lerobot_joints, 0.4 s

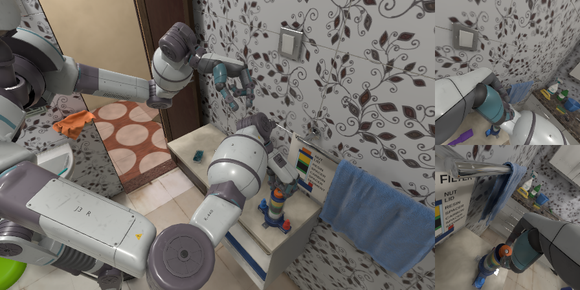R joints 84 36 -74 94 36 -107 111, 779 -217 940, 1 0 -100, 46 -89 1, 17, tips 20 31 153, 23 81 155, 9 55 79. L joints 73 19 -39 122 39 -85 90, 660 -125 1260, 8 -76 -64, -99 -11 0, 9, tips 22 -37 154, 24 -79 155, 9 -55 92. Torso joints 509. Base. Camera 455 -675 1616, 18 73 -66, 96 -26 -3
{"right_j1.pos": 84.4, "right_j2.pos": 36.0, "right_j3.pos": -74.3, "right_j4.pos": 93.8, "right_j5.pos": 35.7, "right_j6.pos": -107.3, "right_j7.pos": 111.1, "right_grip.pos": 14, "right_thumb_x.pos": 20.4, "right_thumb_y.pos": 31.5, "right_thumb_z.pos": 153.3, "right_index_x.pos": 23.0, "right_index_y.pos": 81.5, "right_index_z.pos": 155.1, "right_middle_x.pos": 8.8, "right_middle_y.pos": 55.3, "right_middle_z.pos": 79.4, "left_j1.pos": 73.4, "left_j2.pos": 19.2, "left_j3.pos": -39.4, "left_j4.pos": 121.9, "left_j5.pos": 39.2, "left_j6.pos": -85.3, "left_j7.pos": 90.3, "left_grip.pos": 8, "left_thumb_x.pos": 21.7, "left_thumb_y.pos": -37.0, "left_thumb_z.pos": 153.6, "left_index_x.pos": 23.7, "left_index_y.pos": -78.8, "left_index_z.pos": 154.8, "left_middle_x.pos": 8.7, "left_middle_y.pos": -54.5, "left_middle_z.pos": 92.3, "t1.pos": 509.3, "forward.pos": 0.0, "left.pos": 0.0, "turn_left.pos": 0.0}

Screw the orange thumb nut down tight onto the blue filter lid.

{"right_j1.pos": 85.2, "right_j2.pos": 39.0, "right_j3.pos": -76.1, "right_j4.pos": 96.9, "right_j5.pos": 35.7, "right_j6.pos": -100.7, "right_j7.pos": 103.5, "right_grip.pos": 16, "right_thumb_x.pos": 19.2, "right_thumb_y.pos": 29.0, "right_thumb_z.pos": 152.9, "right_index_x.pos": 22.4, "right_index_y.pos": 84.8, "right_index_z.pos": 154.4, "right_middle_x.pos": 8.8, "right_middle_y.pos": 55.3, "right_middle_z.pos": 79.3, "left_j1.pos": 73.4, "left_j2.pos": 19.2, "left_j3.pos": -39.5, "left_j4.pos": 122.0, "left_j5.pos": 39.2, "left_j6.pos": -85.4, "left_j7.pos": 90.4, "left_grip.pos": 8, "left_thumb_x.pos": 21.9, "left_thumb_y.pos": -36.5, "left_thumb_z.pos": 152.8, "left_index_x.pos": 24.4, "left_index_y.pos": -78.8, "left_index_z.pos": 154.8, "left_middle_x.pos": 8.7, "left_middle_y.pos": -54.5, "left_middle_z.pos": 91.7, "t1.pos": 509.2, "forward.pos": 0.2, "left.pos": 0.1, "turn_left.pos": 0.0}
